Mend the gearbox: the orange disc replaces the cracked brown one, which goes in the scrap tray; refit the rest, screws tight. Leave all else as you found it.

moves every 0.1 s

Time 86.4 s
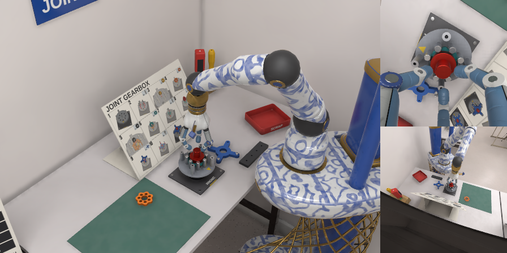C538 R502750545500600500423500564038t500473647i523513647m477513647e556646499

R500505499
R501511498500500499500
R500514499
R500514500
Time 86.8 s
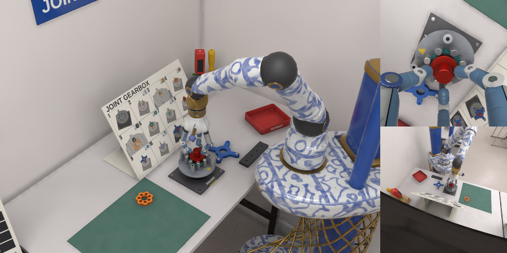C538 R502753545501600500423501564038t500473647i523513647m477513647e554648499

R500512500
R500509500
hold
hold
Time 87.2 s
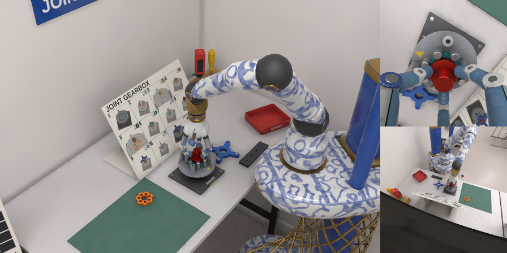C538 R502757545501600500423501564038t500473647i523513647m477513647e551649499

hold
Rt500506500i495497500m504497500
hold
Rt500506500m504498500
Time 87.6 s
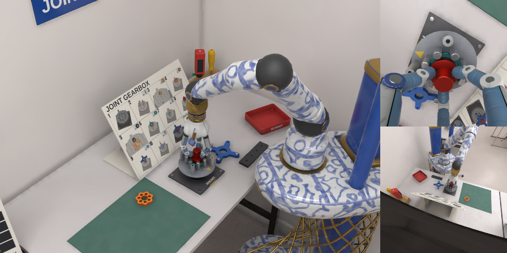C538 R502757545500600500423501564029t500478647i519511647m480511647e552649499

Rt500506500i495497500m505498500
Rt500506500i495497500m504498500
Rt500501500i499500500m504497500
Rt500504498i495497497m504497498
Rt500509495i489493493m510494494
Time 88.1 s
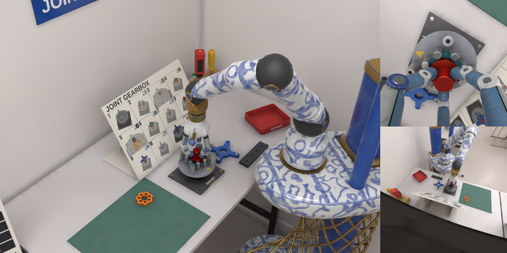C538 R502757545500600500423501564024t500480647i517510647m482510647e552649499

Rt500513494i485491492m514492492
Rt500510495i488493494m511493494
hold
hold
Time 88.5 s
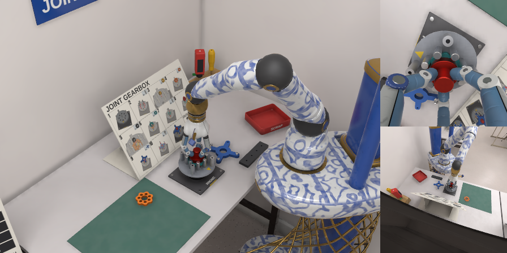C538 R502757545500600500423501564023t500481646i517510646m483510646e552649499

hold
hold
R500495500
R500490500
R500484500
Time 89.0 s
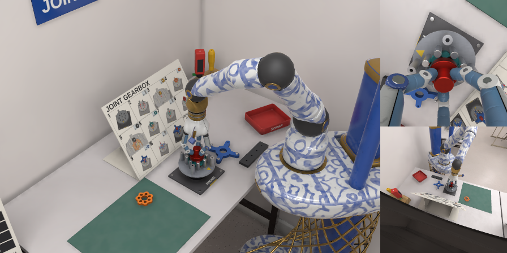C538 R502755545500600500423500564023t500481646i517510646m483510646e553648499

R500480500
R500479501t500510496i488492494m512493494
R500481500t500511495i487491493m514492493
R500489500t500513495i485491492m515491492
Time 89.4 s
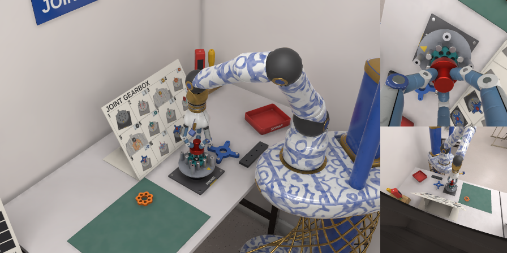C538 R502747545500600500423500564023t500481646i517509646m483510646e557645500

R500496500t500513494i484490491m516490491
R500499500
hold
R500499498
R497498490e503503492
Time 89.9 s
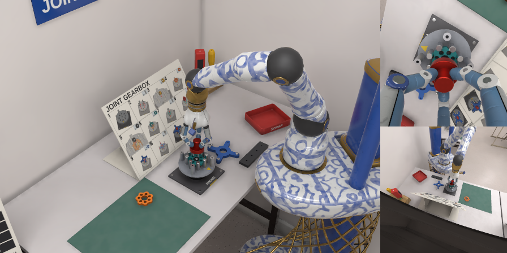C538 R502746545501600500423501564022t500482646i517509646m483510646e558645500

R495496479
R492496466
R490498457
R488502451
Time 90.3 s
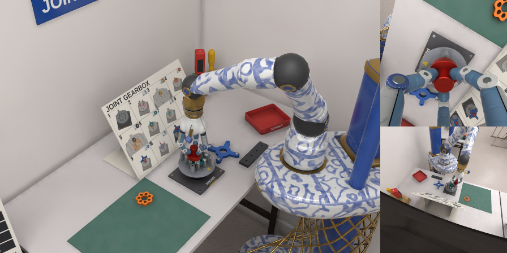C538 R499745532501600500423500564022t500482646i517509646m483510646e561647494

R488505451500500500500e506512476
R488511452
R488517452500500500500
R489521454
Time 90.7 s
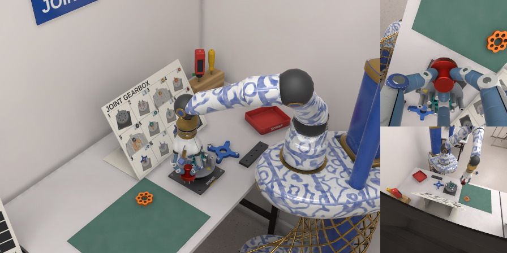C538 R494750512501600501423500564022t500482646i517509646m483510646e562653484

R489522454
R489522454e497522479
R489522454
R489522454
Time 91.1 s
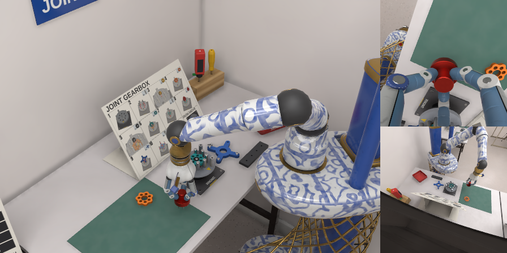C538 R489759492501600501423500564022t500482646i517509646m483510646e561662475

R489522458500500500500
R491523467
R494522479
R497518491
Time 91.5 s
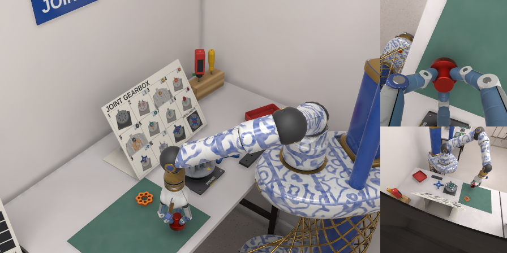C538 R486768478502600502423500564022t500482646i517509646m483510646e558671470

R499514497
R500508500
hold
Ri485491492
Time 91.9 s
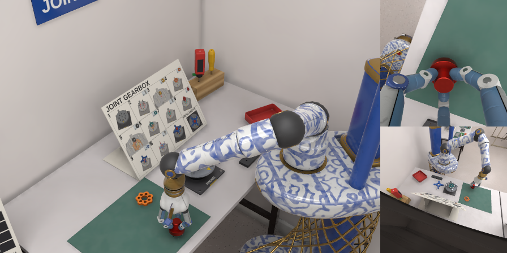C538 R486772477501600501423500564022t500482646i516509646m483510646e557673469

hold
Rt500510496i488493495m512492494
Rt500503498i496498498m504497498
Rt500499500i501500500m499500500
Rt500499500i501501500m499501500
Rt500498500i502501500m499501500
Rt500498500i502501500m498501500
Rt500494500i505503500m495503500
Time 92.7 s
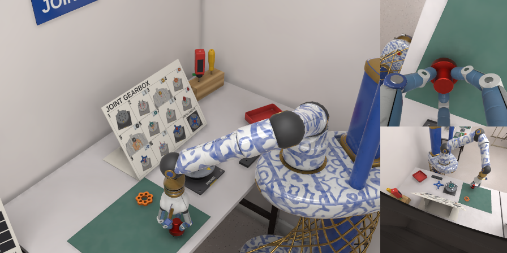C538 R486772477501600501423500564028t500479647i519511646m481511646e557673469

Rt500493500i505503500m494503500
Rm496502500
hold
hold
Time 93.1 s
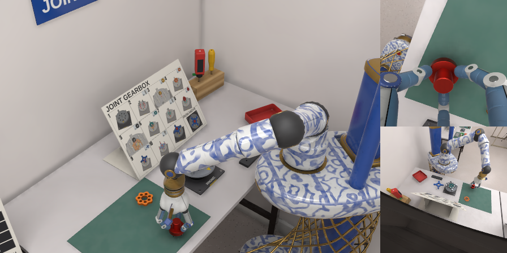C538 R486772477501600501423500564040t500472647i523513646m476514647e557673469

hold
R500490500e505498499
R501479501500501500500i501500500
R503472507500505500500
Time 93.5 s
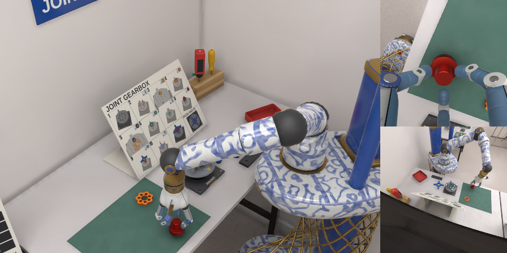C538 R486767478501600501424500565040t500472647i524514646m476514647e559671470

R506471517500509500500t500503500i498499500m502499500
R511476532500511500500t500508500i493496500m507496500
R517483545500512500500t500505500i497499500m503498500e509480511
R519489551500513500500t500504499i494497498m506496498e507482512
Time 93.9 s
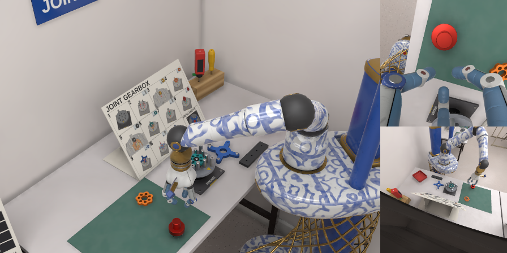C538 R491758492501600500436500577030t500478647i520511646m480512647e563663474

R519491553500513500500t500502500i499499500m502499500e504484513
R519492553501513500500t500504500i497498500m504498500
R519492553501514500500i498499501
R519492554501514500500t500504500i497498500m503498500
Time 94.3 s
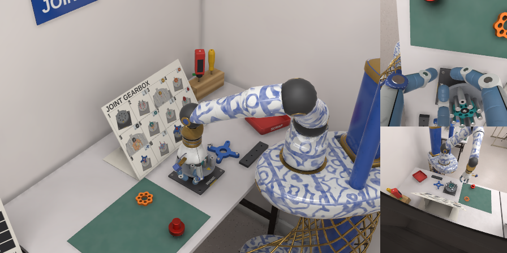C538 R499755514500600500452500588023t500481646i517510646m484510646e564656480

R519492554501513499500t500501500i499500500m501499500
R519492553501513499500t500505498i493496497m507496497e493491515
R519493552501513500500t500501500i499500500m501499500e491493515
R518495551501513500500t500502499i497498499m503498499e488494516
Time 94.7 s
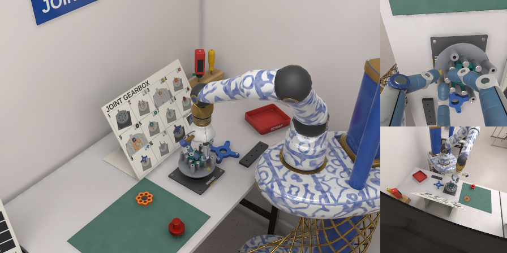C538 R507752535500600499469500595015t500485646i513508645m487507645e562651487

R517500547501512500500t500506498i493496497m507496497e486496516
R511508532501509500500t500499500i501500500m500500501e485501511
R505514516501506500500t500503499i496497498m505497498e486505505
R502511504t500496502i504502503m495503503e492505500
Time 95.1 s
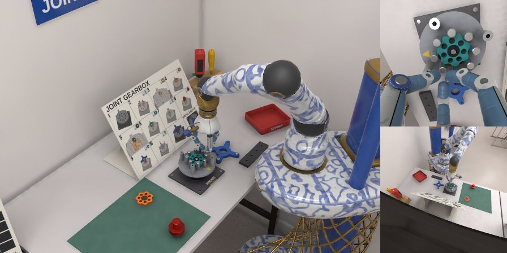C538 R511755547500600500481500598009t500487645i511506644m490505645e556650493

R500504501500501500500
R500500500m495503502
hold
Ri501501500
R500504499501500500500
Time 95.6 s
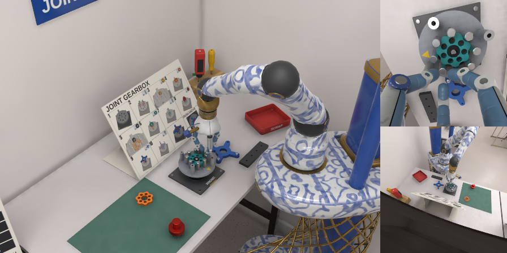C538 R511756547500600499481500598016t500484646i514508647m486508647e555651493

R499508498
R499510498
R500511500
R500509501
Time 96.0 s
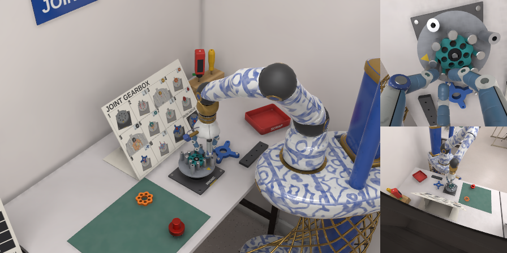C538 R511760546500600500481500598017t500484646i514508646m486508647e553652492

R500507500
hold
hold
R500500500
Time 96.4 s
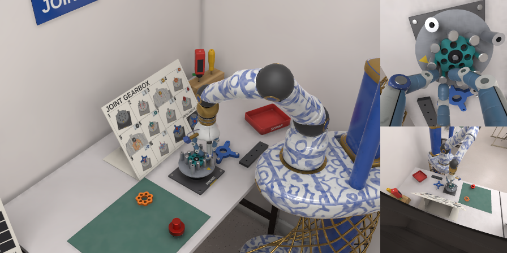C538 R511762546500600500481500598017t500484646i514508646m486508647e552653493

Rt500505500i496498500m504498500
hold
Ri496498500m504498500
Rt500501500i496497500m505497500
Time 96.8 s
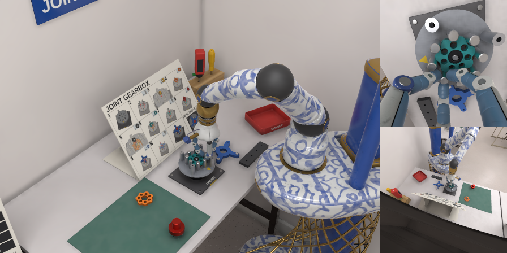C538 R511762546500600500481500598011t500487647i512507647m488507647e552653493

Rt500503499i496498498m504498498
Rt500506497i492496495m508495495
Rt500509495i490495493m510494493
hold
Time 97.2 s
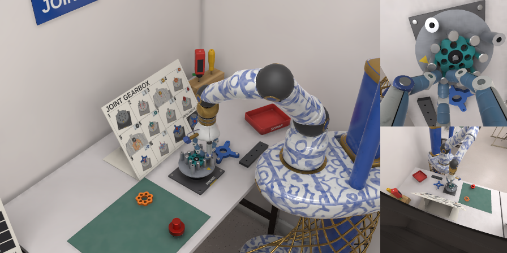C538 R511762546500600500481500598008t500488646i511506646m489506646e552653493

Ri491495495
hold
Rt500507497
Ri491494495
hold
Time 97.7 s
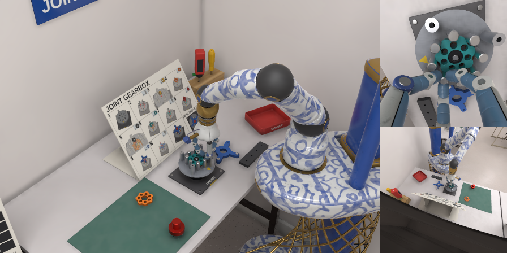C538 R511762546500600500481500598008t500488646i511506646m489506646e552653493

hold
R500496500
R500491500
R500486500
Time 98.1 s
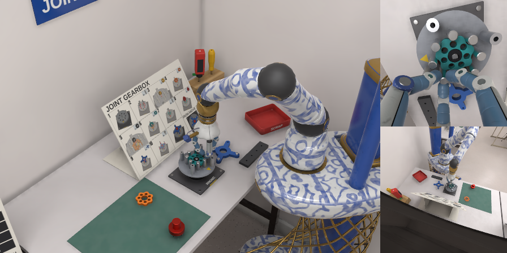C538 R511759546500600500481500598008t500488646i511506646m489506646e553652493

R500483500
R500480500
R500479500e510497496
R500481500e508498496
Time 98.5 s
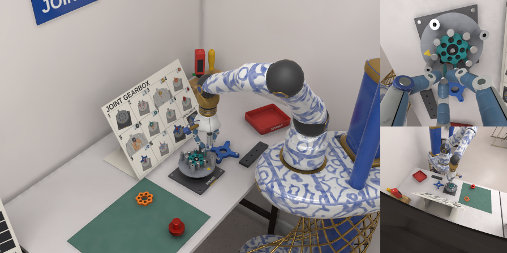C538 R511751546499600500481500598008t500488646i511506646m489506646e558650492

R500484499e507498498
R500491500e504498500
Re501500500
hold
R499499500
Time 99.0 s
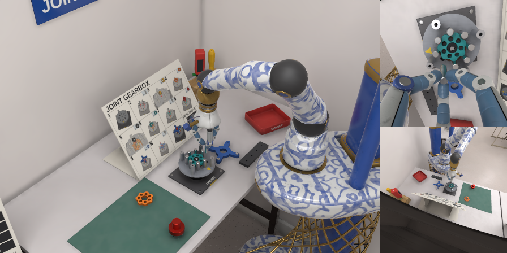C538 R511748546500600500481500598008t500488646i511506646m489506646e560649491

R499499498
R496498490
R491496478
R485496465
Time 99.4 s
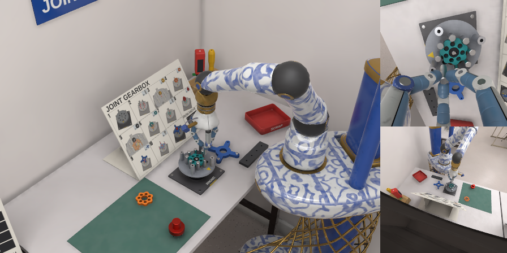C538 R509747542500600500481500598008t500488646i511506646m489506646e561650489

R481499456
R479505451501500500500
R479512451
R481522455e496522479
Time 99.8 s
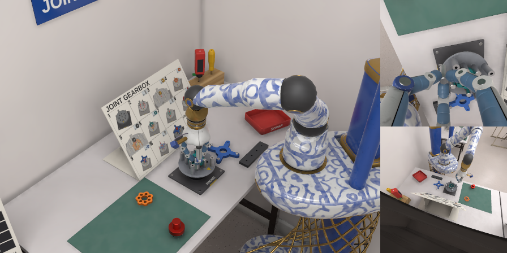C538 R501749523500600502481498598008t500488646i511506646m489506646e564655480

R482531458
R483535461
R484536463
R488533471
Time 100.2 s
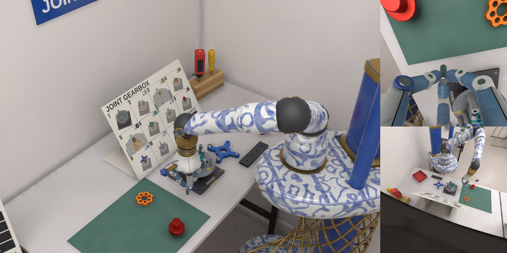C538 R494762506501600502481498598008t500488646i511506646m489506646e560666473

R491530480
R495523491e493516493
R499516498500501501500e496511495
R500508500
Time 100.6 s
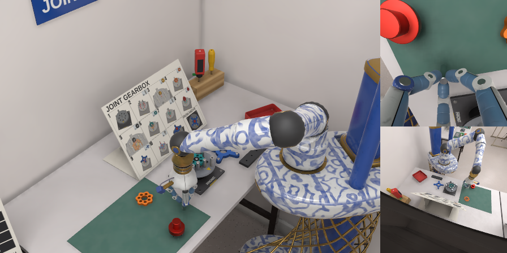C538 R491772501500600502481498598008t500488646i511506646m489506646e557673469

hold
hold
Rt500508495i492494495m509495495
R501500500t500506497i494496497m506496497
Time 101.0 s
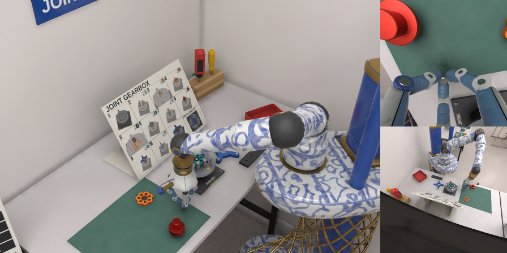C538 R491773501500600502482498598008t500488646i511506646m489506646e557673469

Rt500502499i498499499m502499499
Rt500499500i500501500m499500500
Rt500499500i501501500m499501500
Rt500498500i502501500m499501500
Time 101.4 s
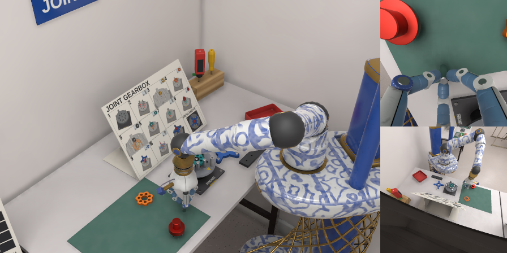C538 R491773501500600502482498598012t500487646i512507646m488507647e557673469

Rt500498500i502501500m498501500
Rt500494500i505503500m495503500
Rt500494500
hold
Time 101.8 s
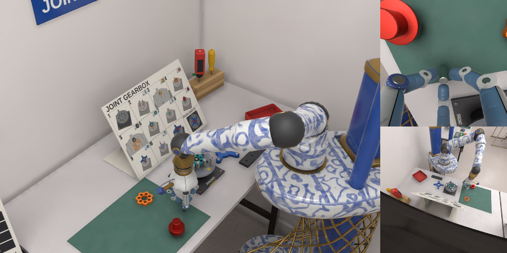C538 R491773501500600502482498598022t500481646i516509646m484509647e557673469

hold
hold
hold
R500491501500499500500
R500481502500497500500t500502500i498499500m503499500
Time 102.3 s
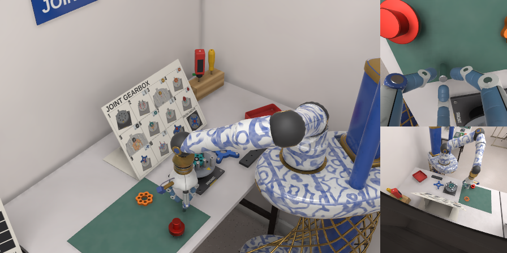C538 R491771501500600502481498598024t500480646i517510646m483510647e558672470

R501473508499491500500i498499499m503499499
R502471517499486499500t500505498i494496497m507496497
R503472529500484499500t500501500i500500501m500499500e500479517
R505475537500483500500t500502499i497498499m503498499e498479520
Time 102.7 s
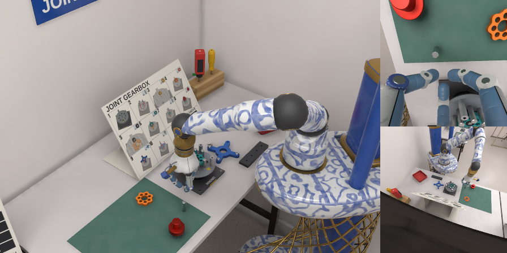C538 R492760509499600501462499592017t500483646i514508646m487507645e559664475

R506479541500483500500t500499502i502501502m498501502e496479523
R506482543499483499500t500501500i499499500m501500500e493480525
R506486544500483499500t500504499i495497498m505497498
R506489544500484499500t500501500i500500501m499500500
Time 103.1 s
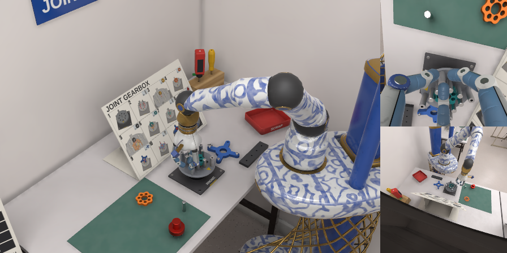C538 R495753527499600500440500580012t500485646i512507645m489507645e557655486

R506494539500484499500i501501501m498501501
R505500532500485499500t500498501
R503508519500489500500
R501513507500494500500
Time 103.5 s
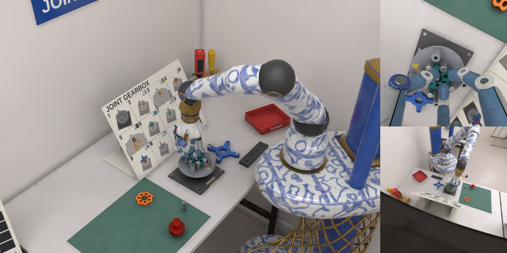C538 R497754538500600499427501568017t500484646i514508647m486508647e553651495

R500510501
hold
hold
hold
R500507500501500500500e497505496
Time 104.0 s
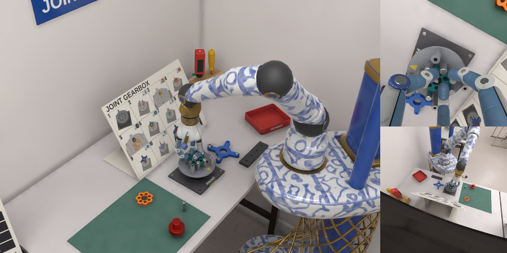C538 R497756538500600499426500567017t500484647i514508647m486508647e551652495

R500514500e494508495
R500514500e493507497
R500511500
hold
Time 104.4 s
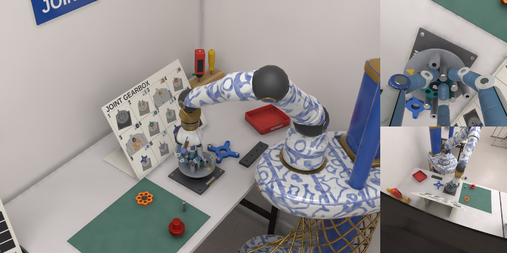C538 R497761538500600500426500567017t500484647i514508647m486508647e549655493

R500502500
hold
Rt500505500i496497500m504498500
hold
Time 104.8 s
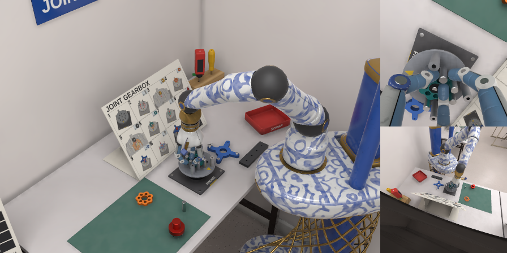C538 R497762538500600500426500567016t500484647i514508647m486508647e548655493

Rt500505500i495497500m505498500
Rt500501500m505497500
Rt500502499i496498498m503498498
Rt500506497i492496495m507496496
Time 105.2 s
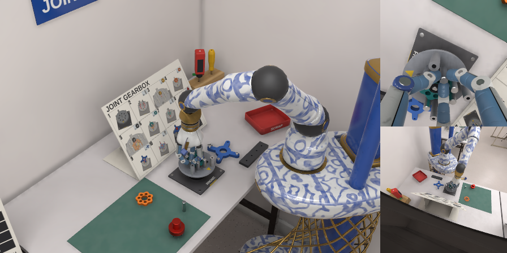C538 R497761538500600500426500567010t500487647i512506648m489506648e548655494

Rt500508496i490495494m509495494
Rt500507497i492496496m507496496
Rt500506497i493496496
hold
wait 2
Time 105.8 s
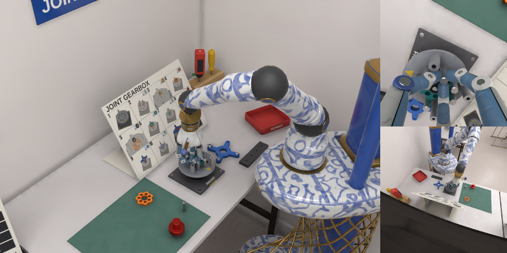C538 R497762538500600500426500567009t500488646i511506647m489506647e548655494

R500496500
R500491500
R500486500
R500482500
